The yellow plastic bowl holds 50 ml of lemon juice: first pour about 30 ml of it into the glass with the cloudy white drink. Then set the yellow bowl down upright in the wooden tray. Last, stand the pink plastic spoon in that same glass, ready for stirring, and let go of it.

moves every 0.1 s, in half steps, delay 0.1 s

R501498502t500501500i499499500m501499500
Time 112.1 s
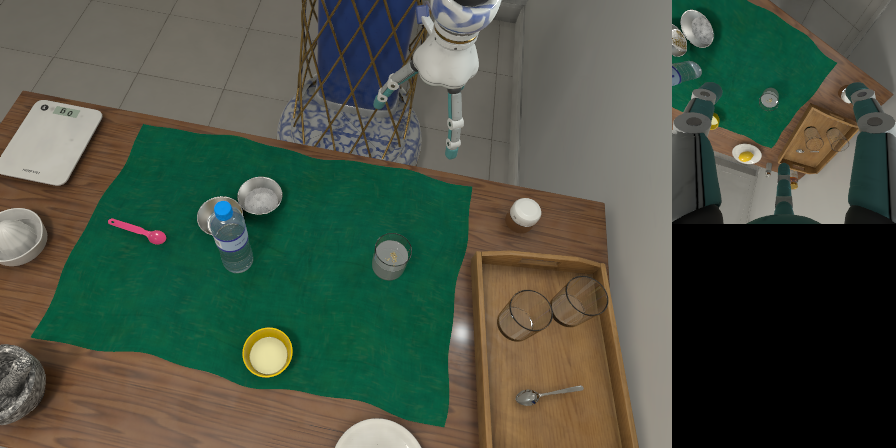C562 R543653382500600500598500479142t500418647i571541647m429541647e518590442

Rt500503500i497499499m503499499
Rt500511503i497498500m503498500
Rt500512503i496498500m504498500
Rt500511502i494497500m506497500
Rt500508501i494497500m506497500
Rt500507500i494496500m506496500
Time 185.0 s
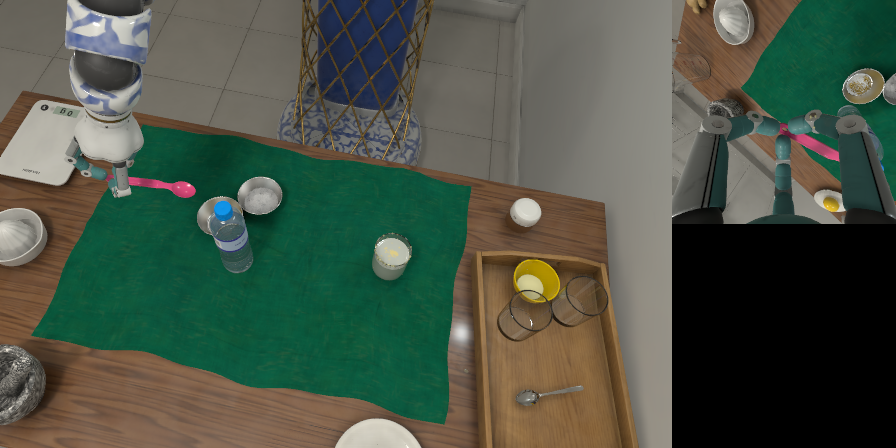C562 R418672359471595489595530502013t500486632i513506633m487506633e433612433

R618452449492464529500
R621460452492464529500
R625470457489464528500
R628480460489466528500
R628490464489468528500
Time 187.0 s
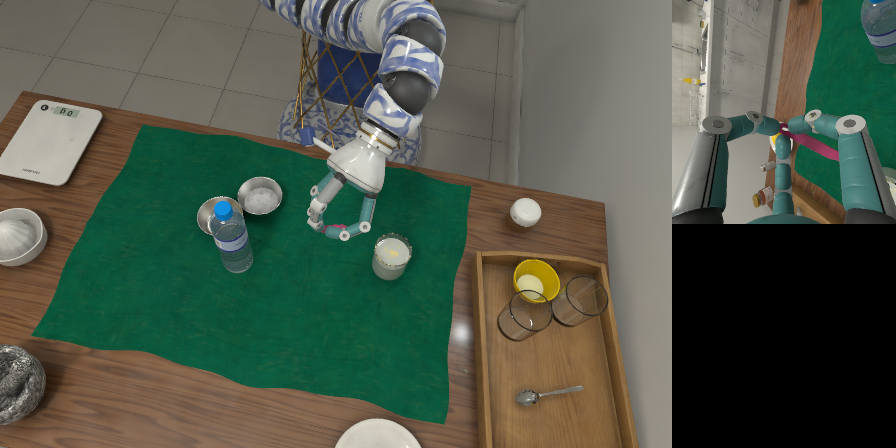C562 R502672337451558435541582541013t500486632i513506633m487506633e520659439

R612562513486476518500e584588562
R600560516487480516500e578584554
R587554514488484513500e573582547
R564542512491488510500e560570533
R547530510494490507500e543554524
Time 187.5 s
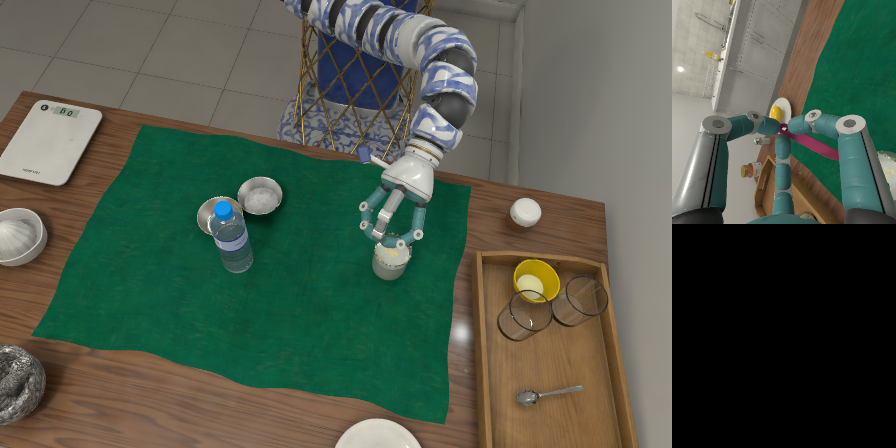C562 R525685339456545423525589538012t500486632i513506633m487506633e538678452

R524512506495496504500
hold
hold
hold
R501498502
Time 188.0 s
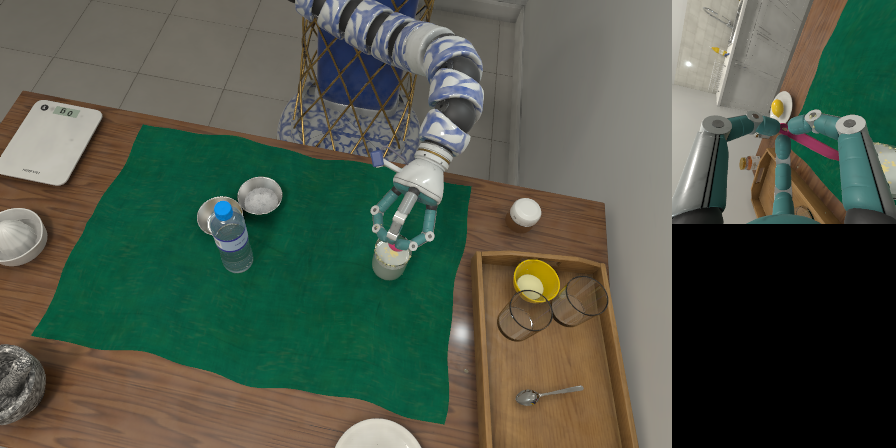C562 R529688340457542420521591536012t500486632i513506633m487506633e544685455

hold
hold
R498500501
R496500501
hold
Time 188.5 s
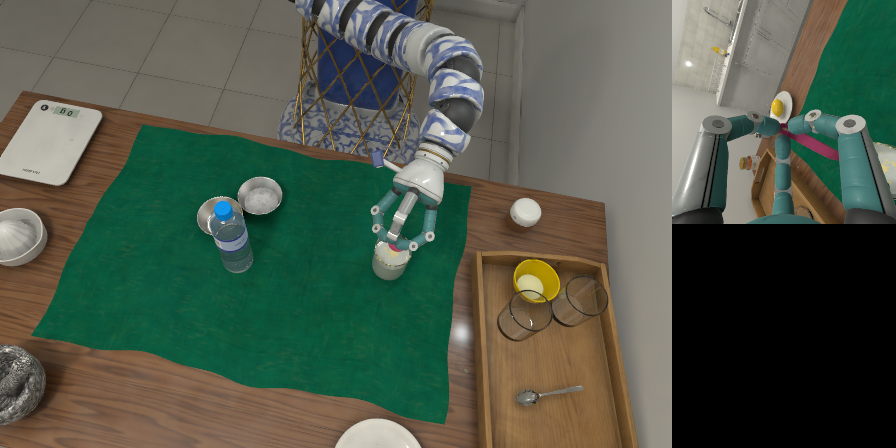C562 R529688340457542420521591536012t500486632i513506633m487506633e544685455

hold
hold
R501512504502500499500
R505526507504500499500
R505542509506498498500
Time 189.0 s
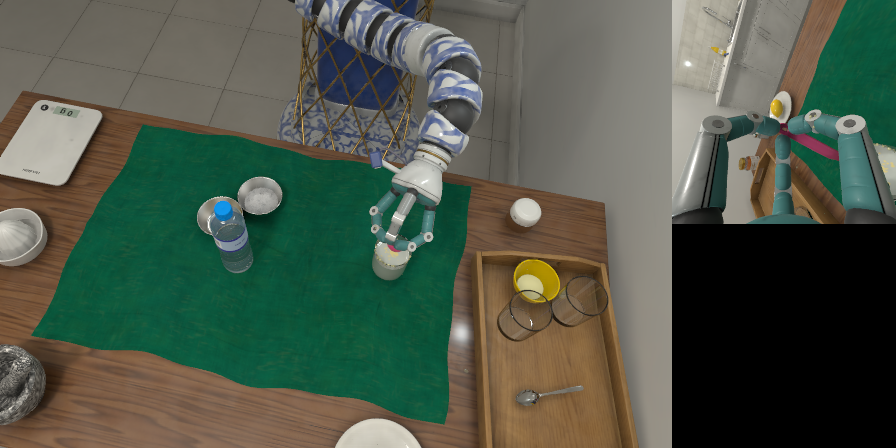C562 R529690340457543421521590537012t500486632i513506633m487506633e544685455

R506548511506498498500
R505550509506498498500
R505546509
R503540507
R503534507502500499500
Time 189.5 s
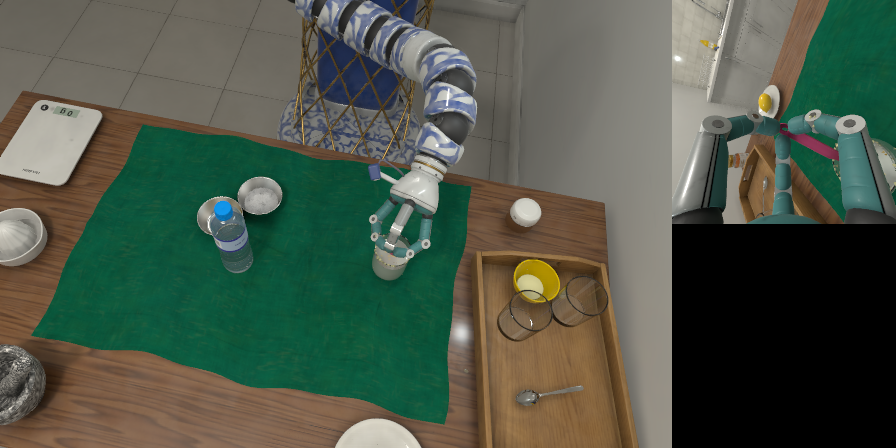C562 R530700342458546422522589541012t500486632i513506633m487506633e544690457

R503532507
R503532507
R503532507
R503532507
R503530507
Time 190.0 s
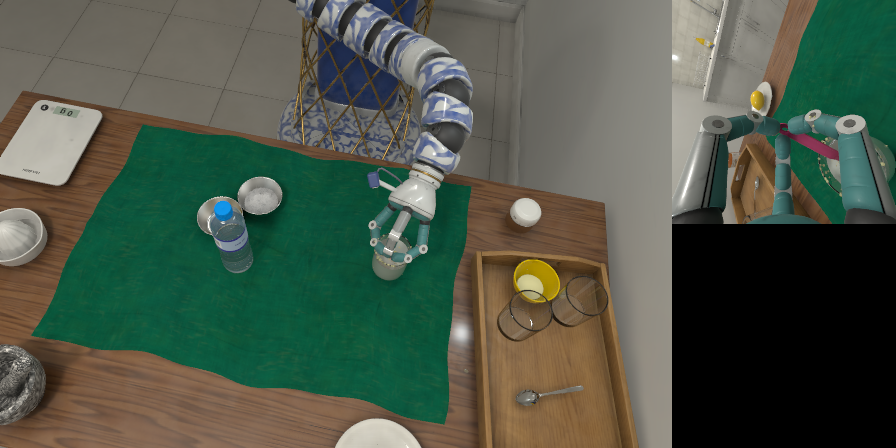C562 R531708343459547422522588541012t500486632i513506633m487506633e544695459

R503528507
hold
R503508503i494498496m506498496
R503500501
hold
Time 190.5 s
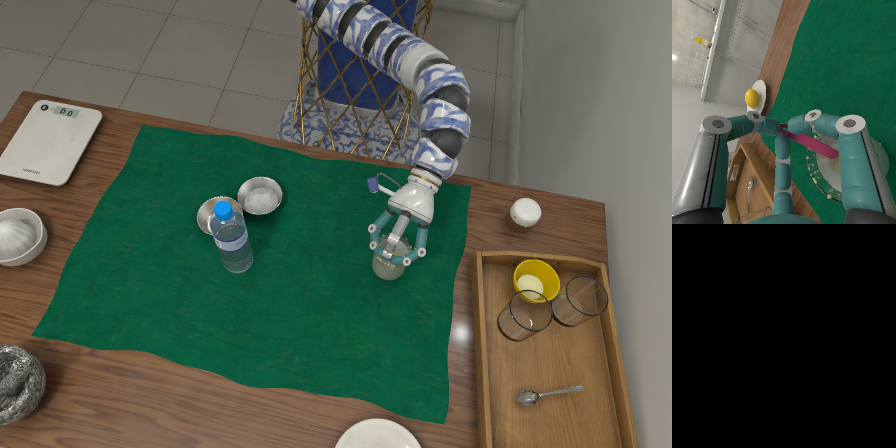C562 R531713344458547422523588541012t500486632i513506633m487506633e544698461

hold
hold
hold
Rt500502499
Rt500501500i497499499m503499499
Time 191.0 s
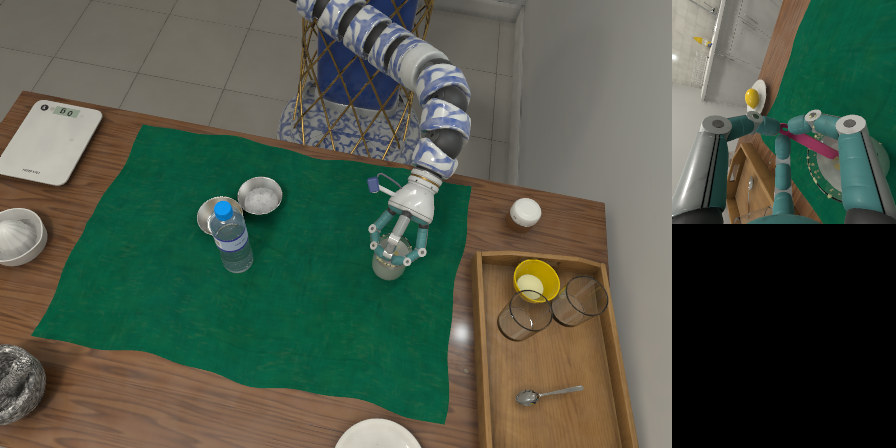C562 R531713344459547422523588541012t500486632i513506633m487506633e544698461

Rt500499500i501500500m499500500
Rt500497500i502501500m498501500
Rt500495500i504502500m496502500
Rt500492500i507505500m492505500
Rm494505500
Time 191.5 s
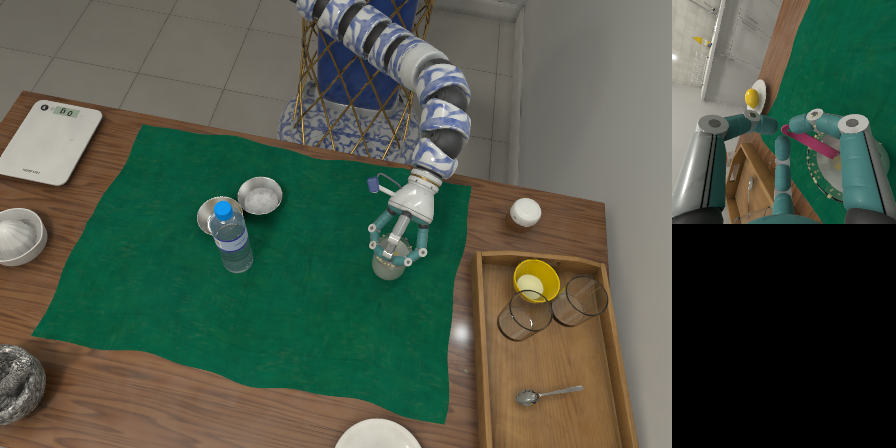C562 R531713344459547422523588541019t500483632i515508633m484507633e544698461

hold
Rt500498501i501501500m499502500
hold
hold
hold
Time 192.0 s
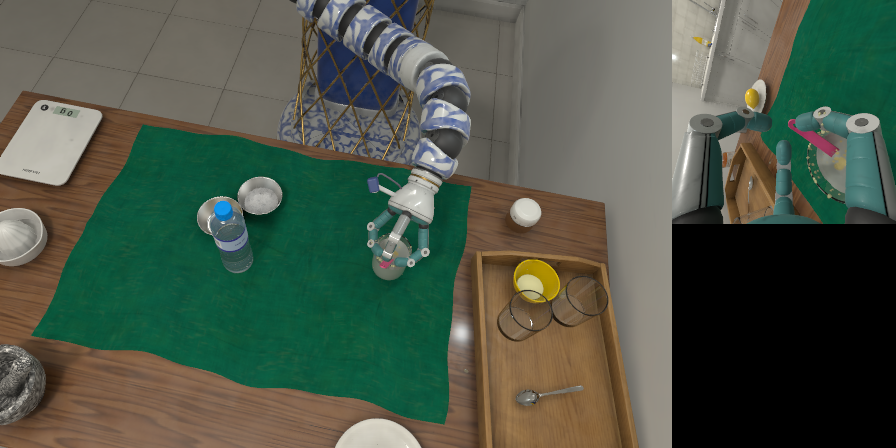C562 R531713344459547422523588541031t500477633i520511633m480512633e544698461

hold
R504488511t500494500i506504500m495503500
R510476522t500489504i513508507m487507507
R517464532t500487507
R518454536m492505505e533488524
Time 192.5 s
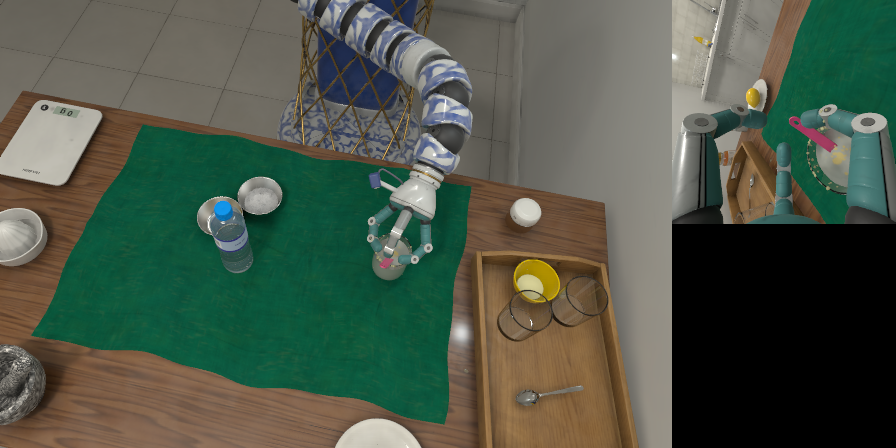C562 R532711346459547422523588541048t500469635i528516637m472516637e545697462

R519438538e536482523
R519424540t500498501
R522416541
R521412539
R519428533t500500499
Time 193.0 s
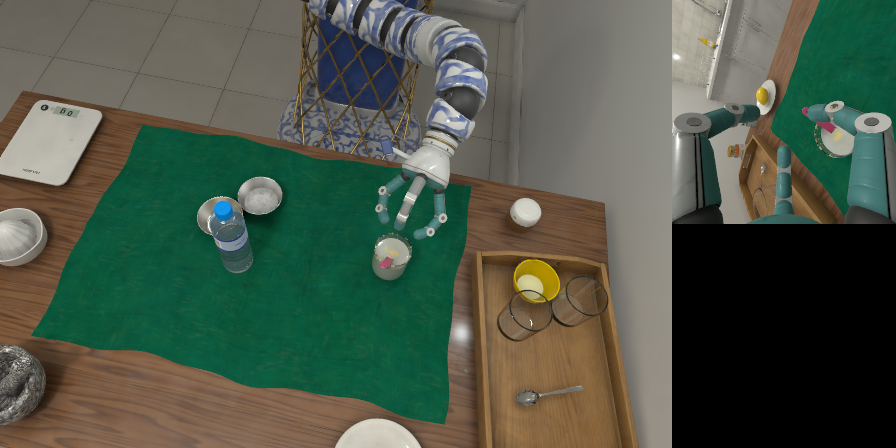C562 R536695354459547422523588541060t500462640i533519640m467519640e553692468

R514448525500502500500e524482508
R506470515
R503482507
hold
hold
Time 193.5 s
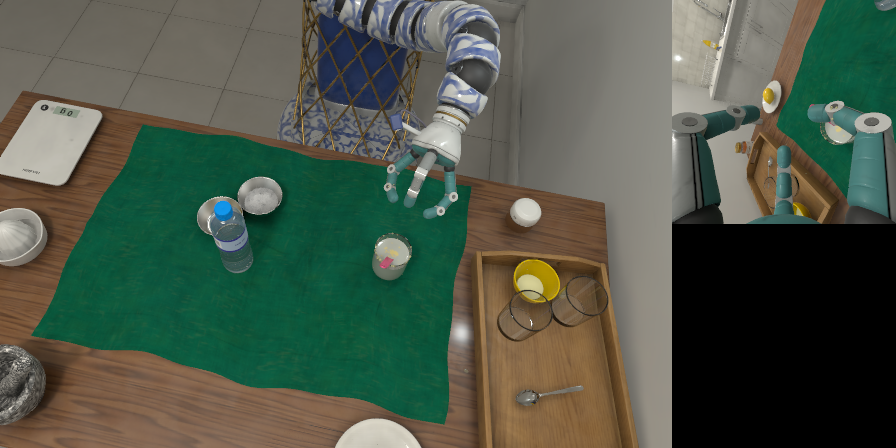C562 R539687358459547422523588541060t500462639i533519640m467519640e557686470

hold
hold
hold
R503498501
hold
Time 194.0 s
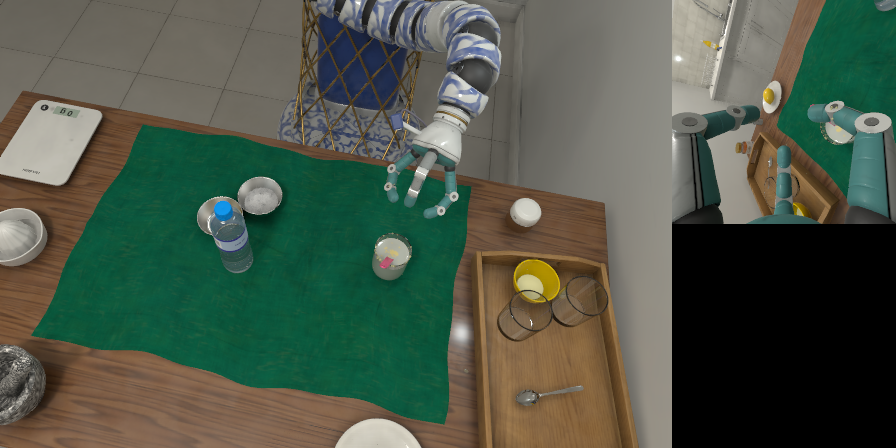C562 R539687358458547422523588541060t500462639i533519640m467519640e558686470

hold
hold
hold
hold
hold
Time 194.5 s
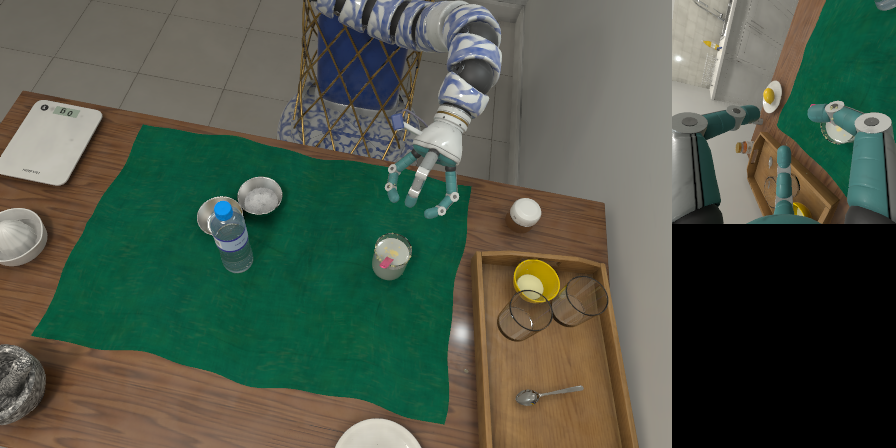C562 R539687358458547422523588541060t500462639i533519640m467519640e558686470

hold
hold
hold
hold
hold
